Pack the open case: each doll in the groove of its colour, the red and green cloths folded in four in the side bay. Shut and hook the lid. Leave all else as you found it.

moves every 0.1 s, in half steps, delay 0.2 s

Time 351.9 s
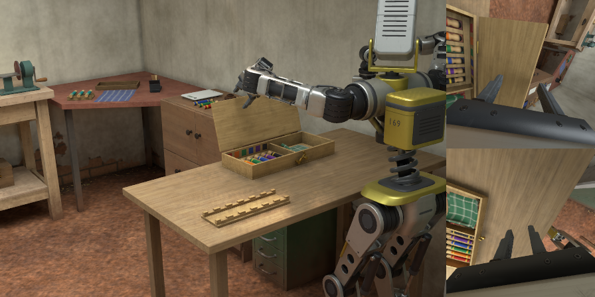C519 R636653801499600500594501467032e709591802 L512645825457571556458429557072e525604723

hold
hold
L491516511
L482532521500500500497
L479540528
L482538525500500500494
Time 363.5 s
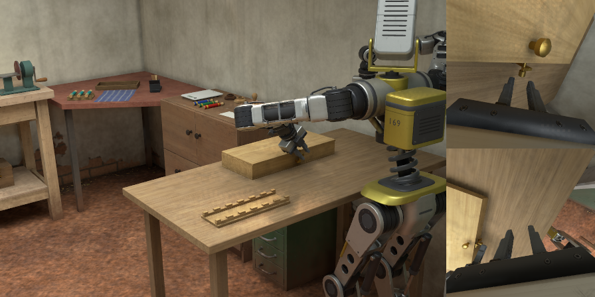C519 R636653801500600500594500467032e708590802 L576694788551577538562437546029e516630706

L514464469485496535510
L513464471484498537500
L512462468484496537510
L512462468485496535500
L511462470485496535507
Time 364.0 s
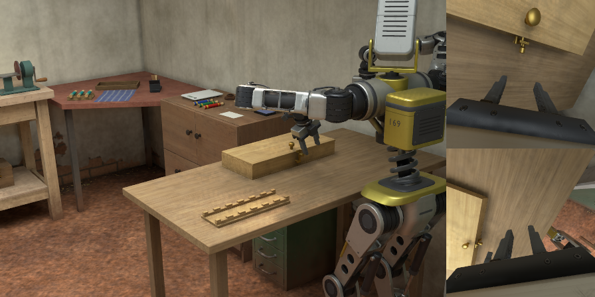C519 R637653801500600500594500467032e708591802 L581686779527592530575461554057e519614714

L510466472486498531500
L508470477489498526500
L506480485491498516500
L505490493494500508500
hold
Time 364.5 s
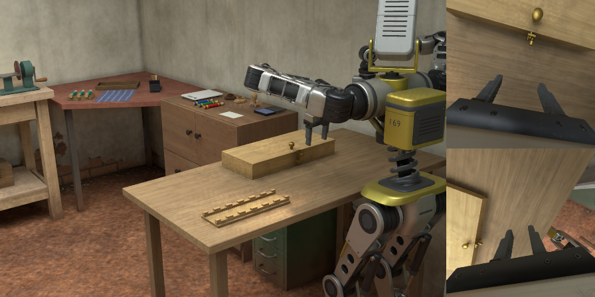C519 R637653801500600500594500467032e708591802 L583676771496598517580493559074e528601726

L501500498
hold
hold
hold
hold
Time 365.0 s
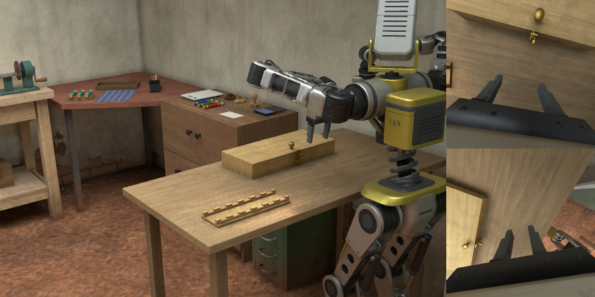C519 R636653801500600500594500467032e708591802 L584673770490598514580500560074e530600728

hold
hold
hold
hold
hold
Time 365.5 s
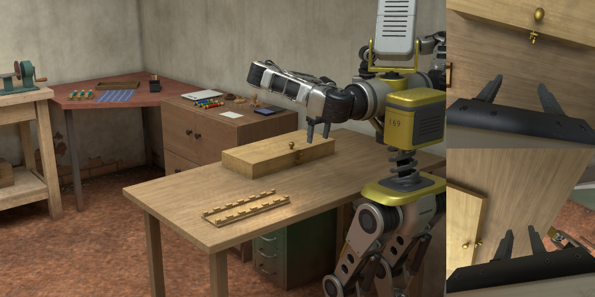C519 R636653801500600500594500467032e708591802 L584674770490598514580500560074e529600728

done
